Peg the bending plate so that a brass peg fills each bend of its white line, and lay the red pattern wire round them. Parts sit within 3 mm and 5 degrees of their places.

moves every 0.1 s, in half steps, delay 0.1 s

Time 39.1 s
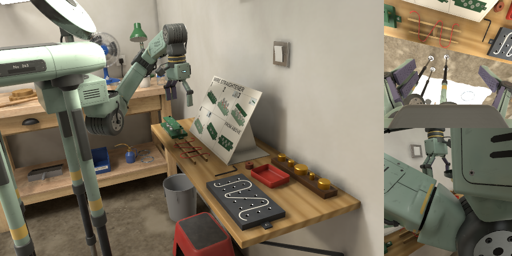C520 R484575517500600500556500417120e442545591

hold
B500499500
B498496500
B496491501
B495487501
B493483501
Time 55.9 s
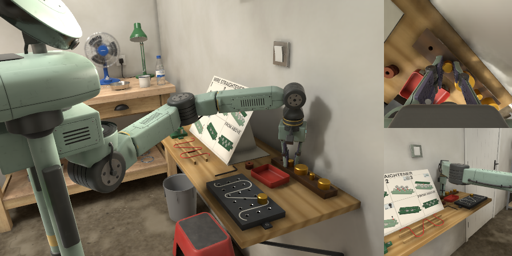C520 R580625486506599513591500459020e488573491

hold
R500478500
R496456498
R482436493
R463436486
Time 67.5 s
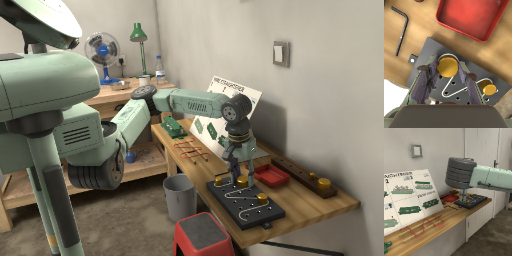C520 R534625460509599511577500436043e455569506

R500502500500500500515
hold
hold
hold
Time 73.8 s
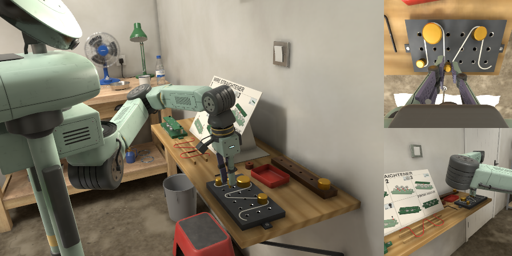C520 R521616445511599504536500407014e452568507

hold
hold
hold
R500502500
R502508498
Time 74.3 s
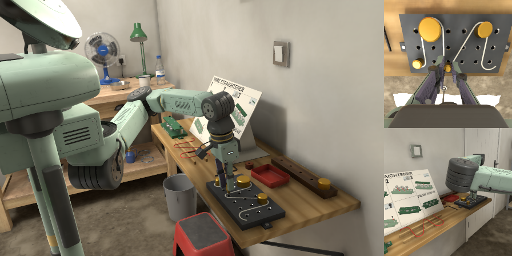C520 R520620445510599504536500407014e452570507

R502510498
R500510500
R500510500
R500510500
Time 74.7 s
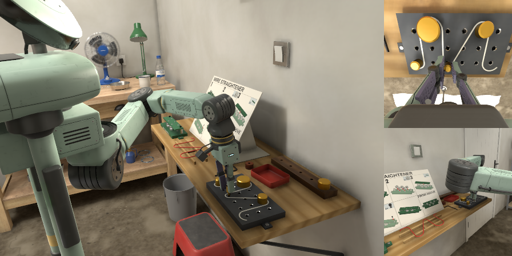C520 R520621445510599504536500407014e452571508

R500508500
R502510500
R502510500
R500510498
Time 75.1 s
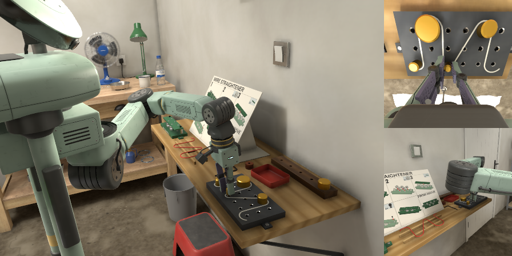C520 R520624445510599504536500407014e452572508

R500508498
hold
hold
R502502500500500500515
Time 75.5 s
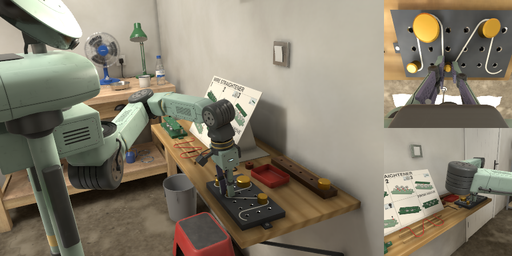C520 R520625445510599504536500407014e452572508

hold
hold
hold
hold
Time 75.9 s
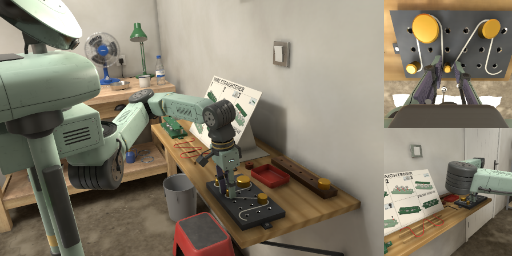C520 R521625445510599504536500407029e453572508

hold
R498492500
R498474500
R506454500
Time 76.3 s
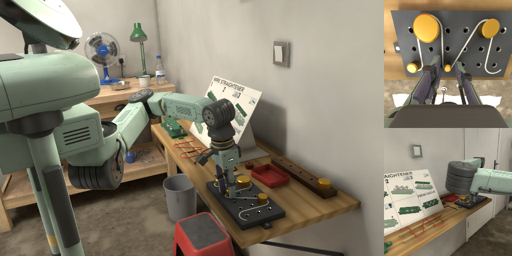C520 R520624445510599504536500407029e452572508

R524442501
R546446503
R574468504
R594490505500500500524
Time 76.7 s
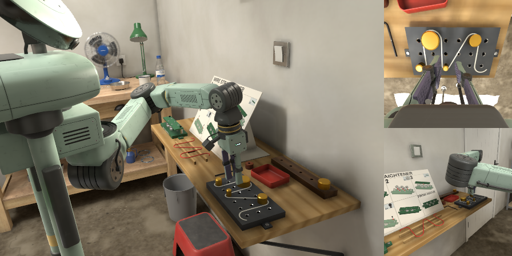C520 R528612445510599504536500407029e456567506

R602498508
R606500508
R604502506
R604502506
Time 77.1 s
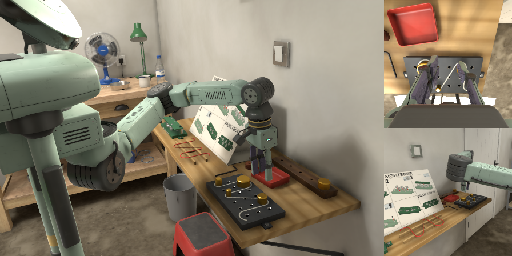C520 R550612447509600503536500407045e471566500

R604500508
R606500508
R606502508
R602502508
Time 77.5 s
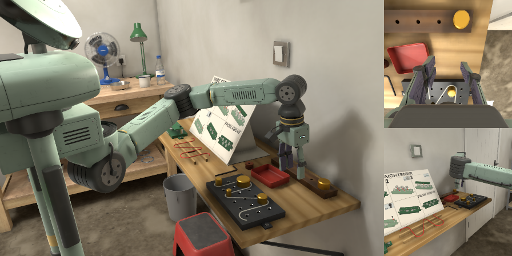C520 R572612448509600503536500407053e487566490

R600504508
R582508505
R558516503
R534518504
